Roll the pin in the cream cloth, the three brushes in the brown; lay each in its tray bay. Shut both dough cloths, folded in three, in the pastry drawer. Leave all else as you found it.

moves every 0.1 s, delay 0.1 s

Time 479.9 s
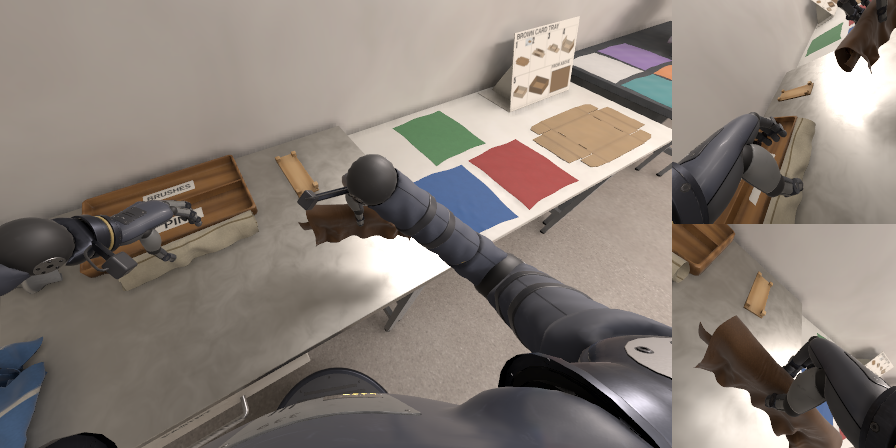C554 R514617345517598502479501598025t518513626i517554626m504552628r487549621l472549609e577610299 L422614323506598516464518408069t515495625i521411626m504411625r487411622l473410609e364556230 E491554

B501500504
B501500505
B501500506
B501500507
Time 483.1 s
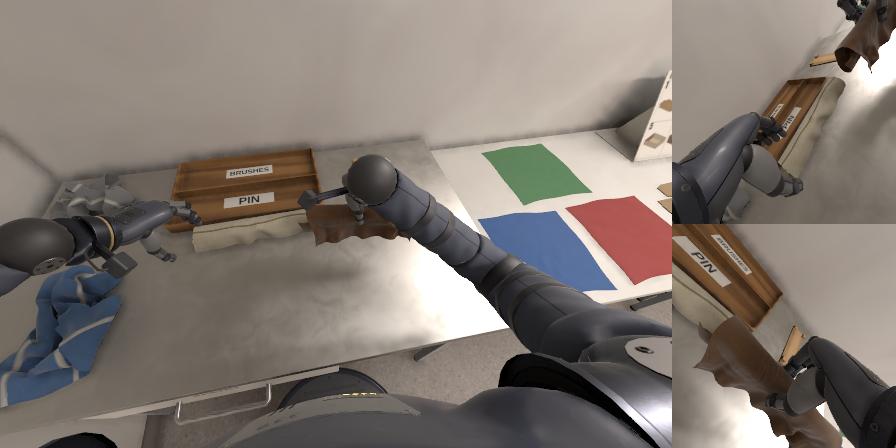C554 R514617345517598502480501598024t518514626i517554626m504552628r487549621l472549609e577610299 L422614323506598516464518408069t515495625i521411626m504411625r487411622l473410609e364556229 E491554

B503500515
B503500515
B503500515
B503500514
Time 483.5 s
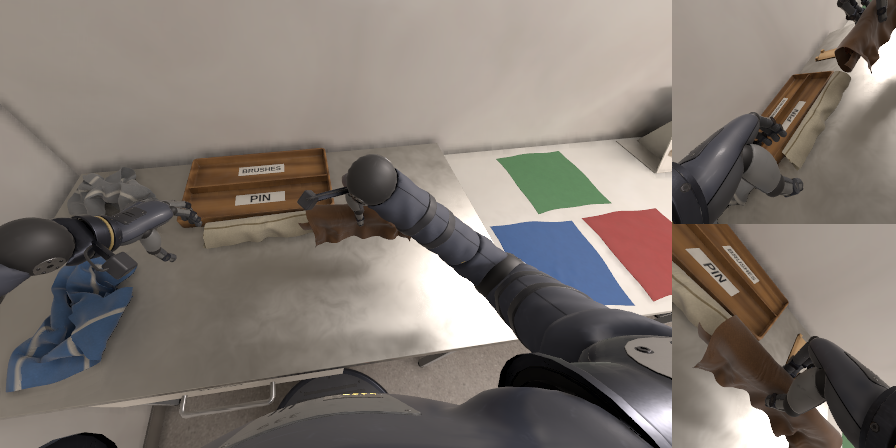C554 R514617345517598502480501598024t518514626i517554626m504552628r487549621l472549609e577610299 L422614323506598516464518408069t515495625i521411626m504411625r487411622l473410609e363556230 E491554

B503500513
B502500512
B502500512
B502500511
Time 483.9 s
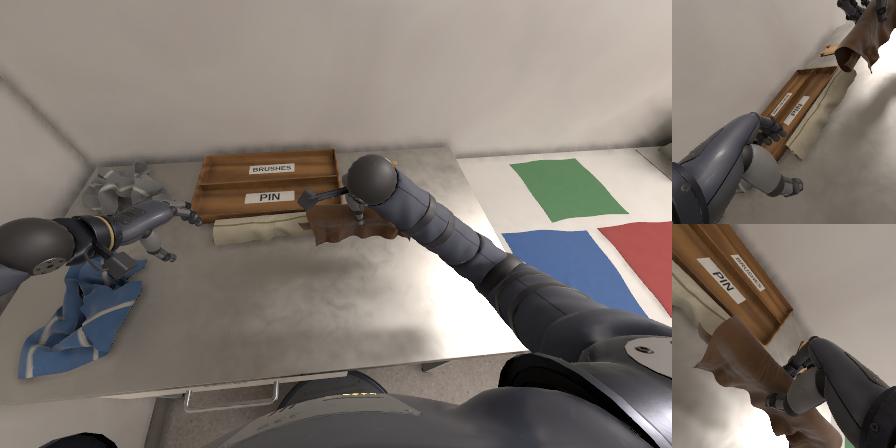C554 R515617345517598502480501598024t518514626i517554626m504552628r487549621l472549609e577610299 L422614323506598516464518408069t515495625i521411626m504411625r487411622l473410609e364556229 E491554

B502500510
B502500509
B502500508
B501500507
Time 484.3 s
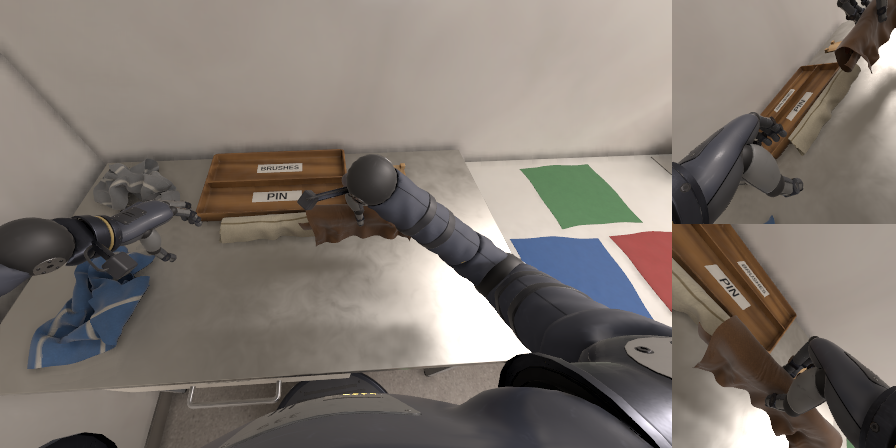C554 R514617345517598502480501598024t518514626i517554626m504552628r487549621l472549609e577610299 L422614323506598516464518408069t515495625i521411626m504411625r487411622l473410609e364556230 E491554

B501500506
B501500505
B501500504
B501500503
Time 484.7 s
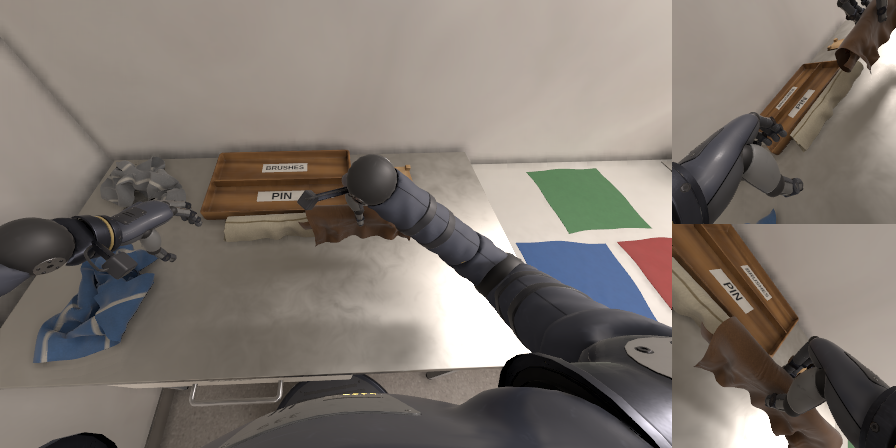C554 R514617345517598502480501598024t518514626i517554626m504552628r487549621l472549609e577610299 L422614323506598516464518408069t515495625i521411626m504411625r487411622l473410609e364556230 E491554

B501500503
hold
B501500505
B503500519
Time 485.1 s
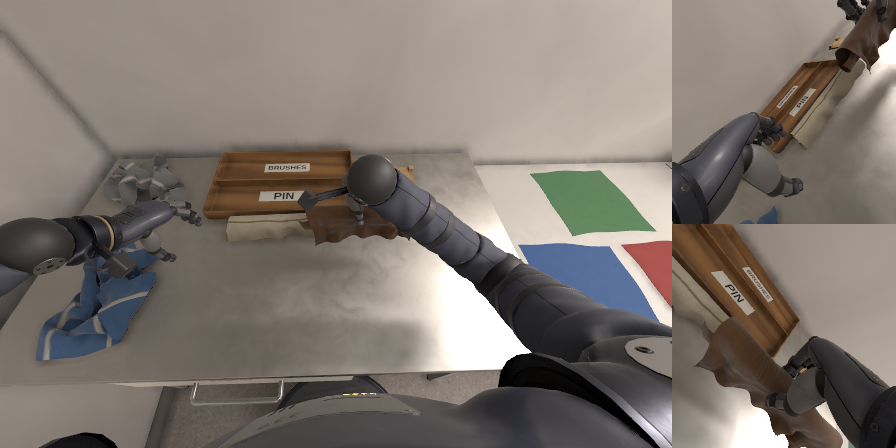C554 R514617345517598502480501598024t518514626i517554626m504552628r487549621l472549609e577610299 L422614323506598516464518408069t515495625i521411626m504411625r487411622l473410609e364556229 E491554

B507500537
L498500500 B510501550
R497500501 L497501500 B511501553
B509500545
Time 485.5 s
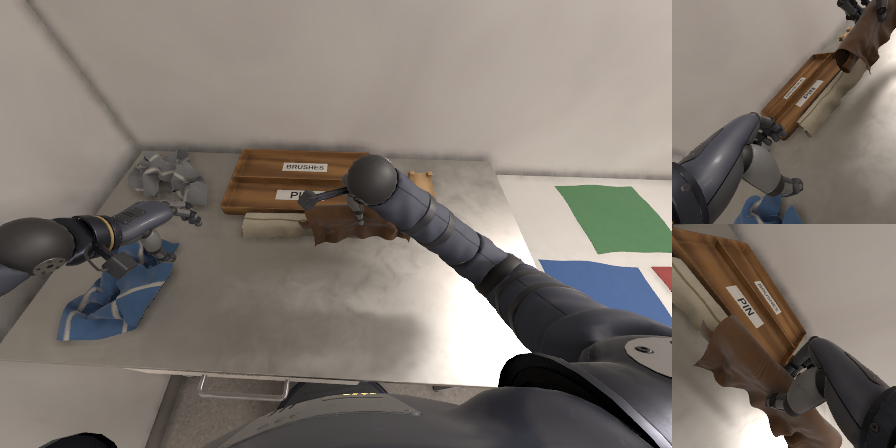C554 R514617345517598503479501598024t518514626i517554626m504552628r487549621l472549609e577610299 L422614323506598516464518408069t515495625i521411626m504411625r487411622l473410609e363556230 E491554

B506500529
hold
R504499499 L503499499
R503499499
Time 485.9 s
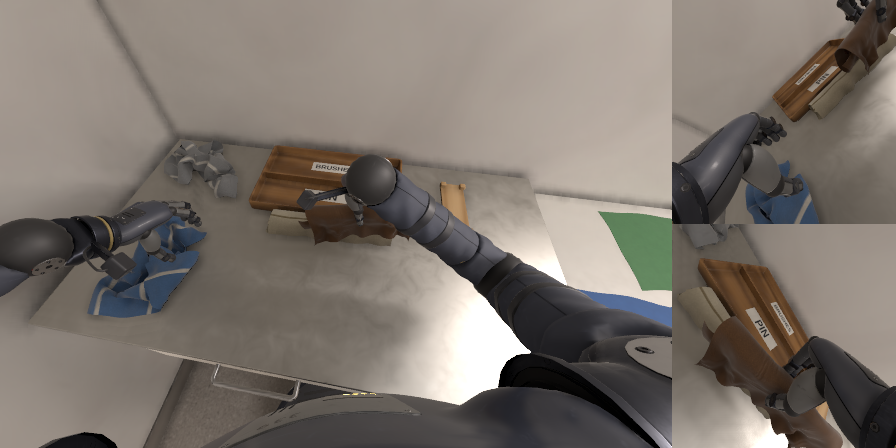C554 R514617345518598502480501598024t518514626i517554626m504552628r487549621l472549609e577610299 L422614323507598517464518408069t515495625i521411626m504411625r487411622l473410609e364556229 E491554

hold
hold
hold
hold
